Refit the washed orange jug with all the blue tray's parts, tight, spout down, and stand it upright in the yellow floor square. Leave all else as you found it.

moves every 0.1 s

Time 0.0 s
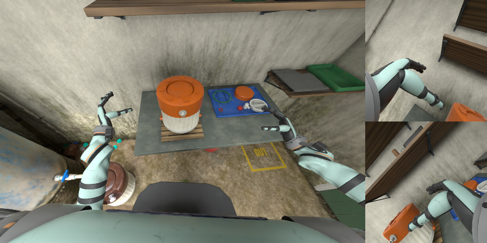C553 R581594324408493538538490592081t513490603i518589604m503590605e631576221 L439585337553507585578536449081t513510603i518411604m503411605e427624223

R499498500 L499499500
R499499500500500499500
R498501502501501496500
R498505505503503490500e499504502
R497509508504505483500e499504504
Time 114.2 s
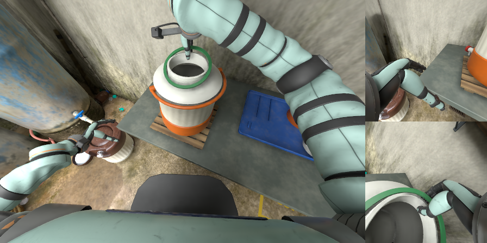C560 R505561352506599512504488599017t513525604i517554605m504554605e569549307 L429615305563571530543500410081t513511603i518412604m503410605e375577207

hold
hold
R501498499
hold
R501494500
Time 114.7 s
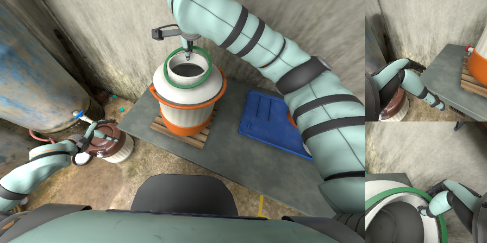C560 R505562352506599512504488599017t513525604i518554605m504554605e569549306 L429615305563572530543500410081t513511603i518412604m503410605e375577206

R502491501500501501500
R504491500499505502500
R507492498499509503500
R509492498499511504500
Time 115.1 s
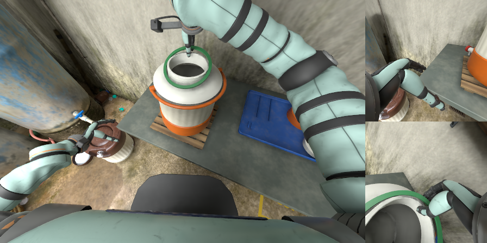C560 R506559352504599510512489599017t513525604i518554605m504554605e569545307 L429615305563572530543500410081t513511603i518412604m503410605e375577206

R509493498498511504500
R508494498498512502500
R507496497498512501500
R507496497498512501500e500476498
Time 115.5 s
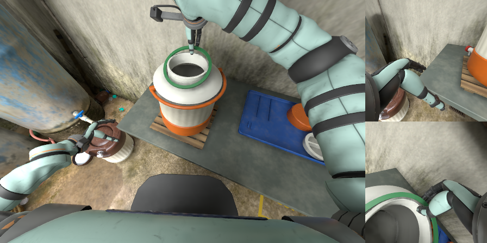C560 R510557352502600507530493595017t513525604i518554605m504554605e570538306 L429615305563571530543500410081t513511603i518412604m503410605e375577206

R507496498498511501500e500472497
R506498501499507500500e501482497
R505501504e501496499
R504502505e502504500
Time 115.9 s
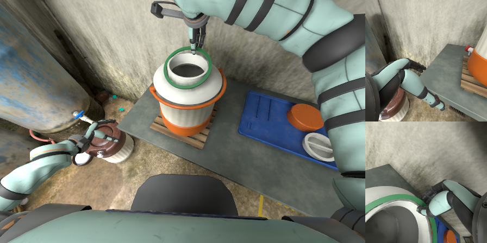C560 R512557353502600505540495591017t513525604i518554605m504554605e571531305 L429616306563571530543500410081t513511603i518412604m503410605e375578207

R504503505e500506501
R503501504
R502499503
R502499501
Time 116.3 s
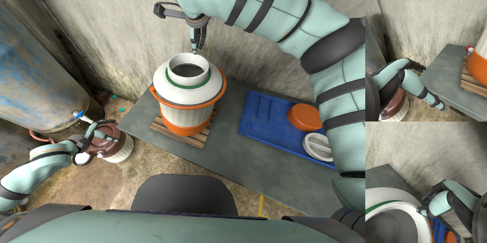C560 R513558355502600505540495592018t513523604i518554605m504554605e571532306 L429615306563572530543500410081t513511603i518412604m503410605e375577207

hold
Rt500502500
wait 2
R501491499t500503500
R502484499
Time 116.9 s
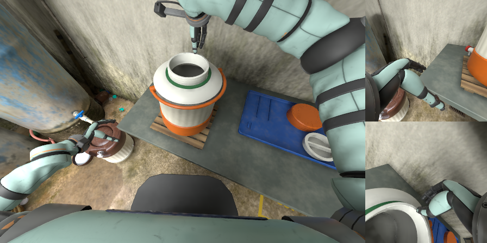C560 R513557355502600505540495592017t513524605i518554605m504554605e571532305 L429616306563572530543500410081t513511603i518412604m503410605e375578207

R505484497t500501500
R510489494500500501500t500497500i500503500m500503500
R523494482501500502500t500494500i500506500m500506500
R536498469501500504500
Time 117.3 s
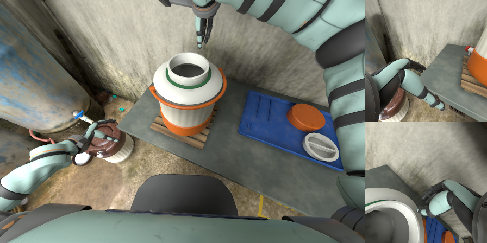C560 R518553352501600506540495592021t513523605i518556605m504556605e578528303 L429616306563571530543500410081t513511603i518412604m503410605e376577206

R541501463501500505500e552500482
R542502463501500505500e548502479
R541503465500501505500e548504475
R541506467500501504500
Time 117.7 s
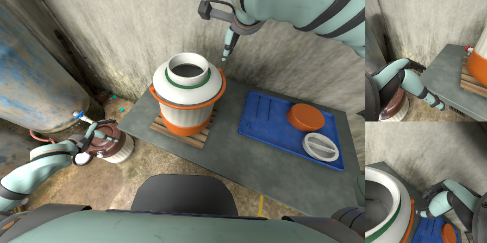C560 R535554337492599509540495591028t513520605i518560605m504560605e599529294 L429615306563571530543500410081t513511603i518412604m503410605e375577207

R542509470500500504500
R543511472500500504500
R543515476501500504500e541519458
R544518479501500504500
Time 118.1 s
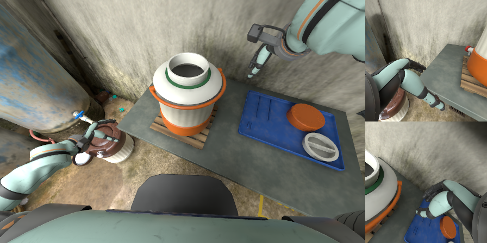C560 R553559325486598511540496591028t513520605i518560605m504560605e619534277 L429616306563571530543500410081t513511603i518412604m503410605e375577207

R545522482500501504500
R544524484500501503500
R544525485501501503500
R545526486501501504500
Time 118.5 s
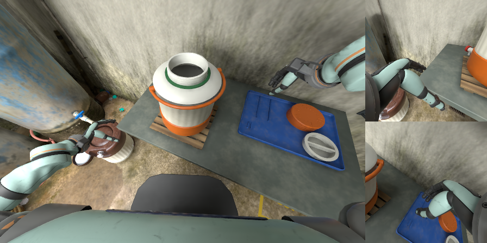C560 R572570318480597512542497591028t513520605i518560605m504560605e633535249 L429615306563572530543500410081t513511603i518412604m503410605e375577207

R543526486501500504500
R542526486501499503500
R542525487501500503500
R544525487501501504500
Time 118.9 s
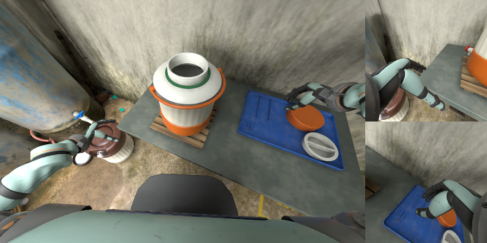C560 R592583313476596514541497591028t513520605i518560605m504560605e625508228 L429616306563571530543500410081t513511603i518412604m503410605e375578208

R545526487501501505500
R546526486501501504500
R545526486502500504500
R543526486502500504500
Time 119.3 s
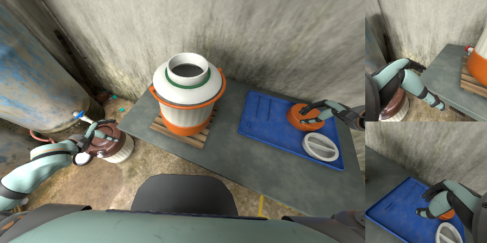C560 R611595308469594516542498591028t513520605i518560605m504560605e624507223 L429616306563572530543500410081t513511603i518412604m503410605e375578207

R542526486501501503500
R543526486500501503500
R543526486501500503500
R543526487501500503500
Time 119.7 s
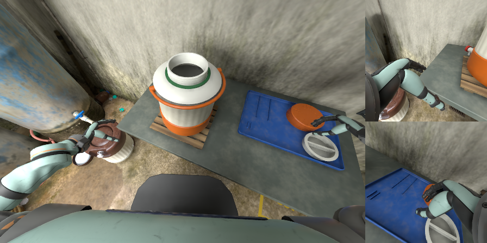C560 R630607302464591518542499591028t513520605i518560605m504560605e629516222 L429616306563572530543500410081t513511603i518412604m503410605e375578207

R544526487501501503500
R544526486501501503500
R543525487501501503500
R540524488501501503500
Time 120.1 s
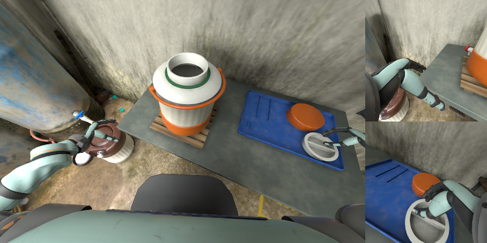C560 R650619296458589519542500591028t513520605i518560605m504560605e633525229 L429616306563572530543500410081t513511603i518412604m503410605e375578207

R524514492
R507503497
hold
hold
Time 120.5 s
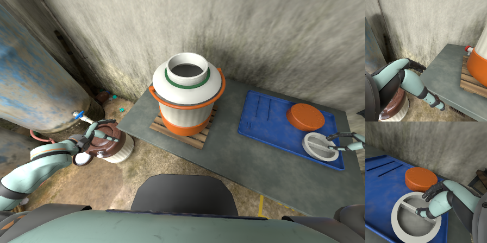C560 R656623294457588520542500591028t513520605i518560605m504560605e633529231 L428615306563572530543500410081t513511603i518412604m503410605e374578207

hold
hold
hold
hold
R499498500
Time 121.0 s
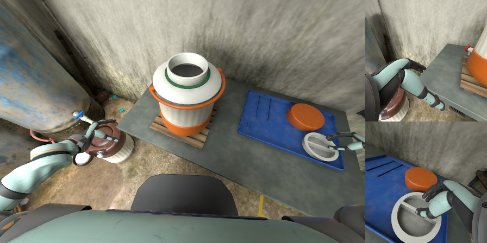C560 R656623294457588520543500591028t513520605i518560605m504560605e634529231 L429616306563572530543500410081t513511603i518412604m503410605e375578207

R498498500
R498498500
hold
hold
R498512499501495500500
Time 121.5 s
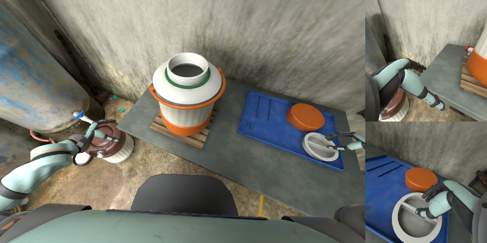C560 R655623295457588520543500591028t513520605i518560605m504560605e634529231 L429616306563572530543500410081t513511603i518412604m503410605e375578207

R498525498501492500500
R499525499500495500500
R500519499500498500500
R499509498
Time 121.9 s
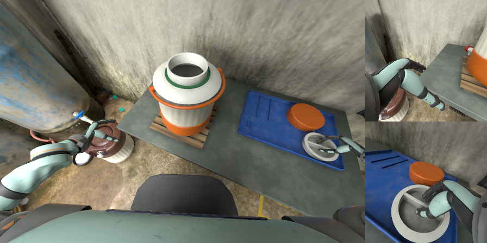C560 R655634294455588517535500594028t513520605i518560605m504560605e635538237 L428616306563572530543500410081t513511603i518412604m503410605e374578207

R499501499
hold
Rt500504500i500497500m500498500
Rt500507500i500495500m500496500
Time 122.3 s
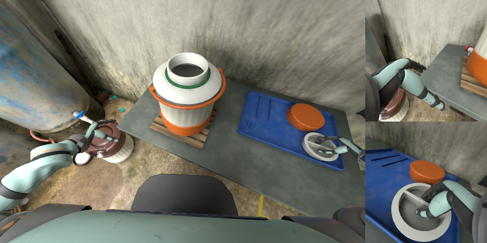C560 R655634294456588517535500594027t513520605i518559605m504560605e635539237 L429616306563572530543500410081t513511603i518412604m503410605e375578207

Ri500495500
Rt500505500i500495500m500496500
Rt500505500i500495500m500496500
Rt500505500i500495500m500496500
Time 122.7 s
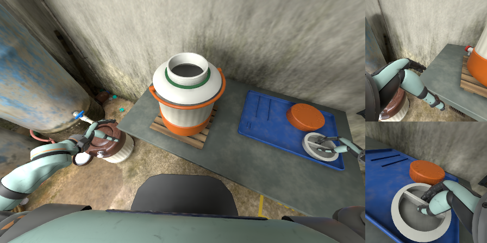C560 R655634294456588517535500594014t513527605i518553605m504555605e635539237 L429616306563572530543500410081t513511603i518412604m503410605e375578207

Rt500505500i500495500m500496500
Rt500505500i500495500m500496500
Rt500500499i500495500m500496501
Ri500499499m500496500
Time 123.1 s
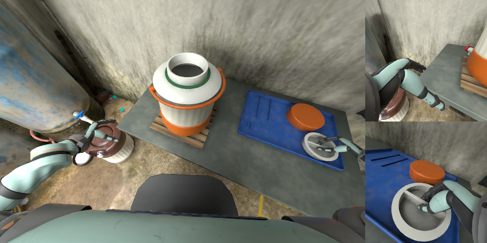C560 R655634294456588517535500594007t513530605i518549606m504550605e635539237 L429616306563572530543500410081t513511603i518412604m503410605e375578207

Ri500500499m500495500
R499499499m499495500
Rm499495500
Rm500499500
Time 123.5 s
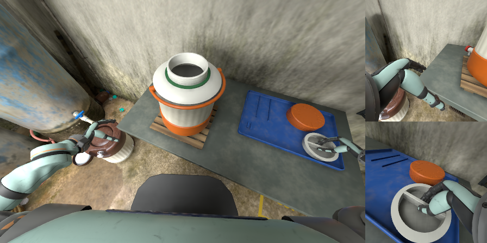C560 R655634295456588517535500594007t513528604i518548605m503546605e635539237 L429616306563572530543500410081t513511603i518412604m503410605e375578207

Rt501509498i499496499m500499499
Rt502517494i499490496m501497497
Rt502522491i499487495m500494497
Rt502517493i500491496m500494497
Rt501513495i500493497m500495498
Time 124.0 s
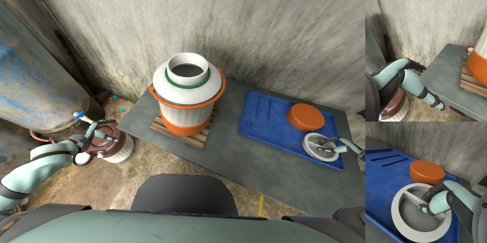C560 R655634294456588517535500594003t513530604i518546604m503546605e635539237 L429616306563572530543500410081t513511603i518412604m503410605e375578207

hold
hold
R500492499
R499483499
R497469501
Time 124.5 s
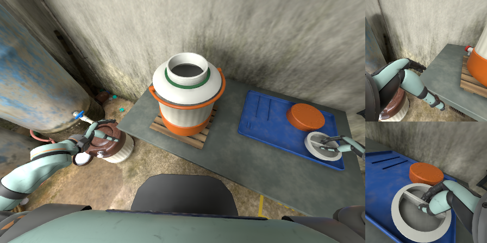C560 R654630294456588517535500594003t513530604i518546604m503546605e635536236 L428616306563572530543500410081t513511603i518412604m503410605e374578207

R492459503t501514495
R483458507500504499500t501516493i499491496
R474462511500508497500t502518493i499490496m501494497
R467464515500509497500t502519492i499489495m501493496
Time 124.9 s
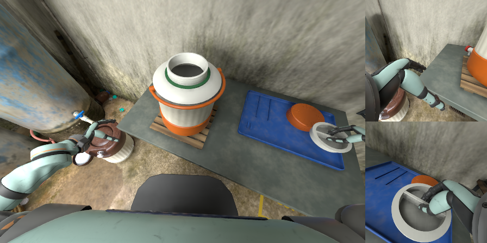C560 R646613299460590520543499590003t513531604i518546604m504546605e632523227 L429616306563572530543500410081t513511603i518412604m503410605e375578207

R463464517500509497500
R463464518500509497500
R463465518500509497500
R462465518500509497500
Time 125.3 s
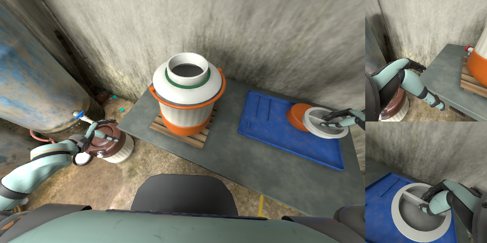C560 R630598307469591525555496583003t513531604i519546604m504546605e627513221 L429616306563572530543500410081t513511603i518412604m503410605e375578207

R462465518500509497500
R462466518500510497500
R461466517500510497500
R460467515500509497500
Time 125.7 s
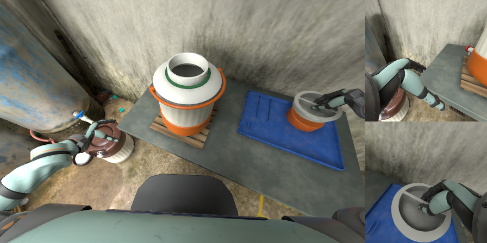C560 R613583315477593529567494574003t513531604i519546604m504546605e625508222 L429616306563572530543500410081t513511603i518412604m503410605e375578207

R460468513500507498500
R460468512501500501500
R460469510502491503500
R459470509503487505500
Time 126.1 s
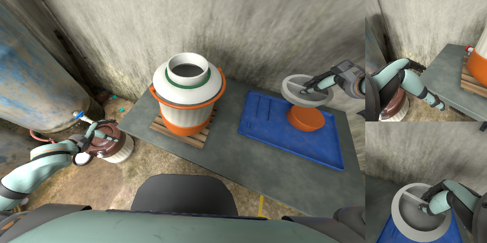C560 R597572320476592530566493575003t513531604i519546604m504546605e627512227 L429616306563572530543500410081t513511603i518412604m503410605e375578207

R458471508503487506500
R456471507502487505500
R456472506502487505500
R456473507503487506500
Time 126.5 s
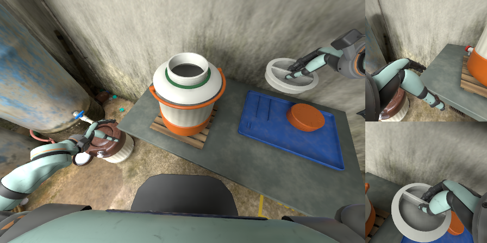C560 R575558324462589526549495587003t513531604i519546604m504546605e631521235 L429616306563572530543500410081t513511603i518412604m503410605e375578207

R456474507503487506500
R456477507502487506500
R456479507502487505500
R456483507502488504500
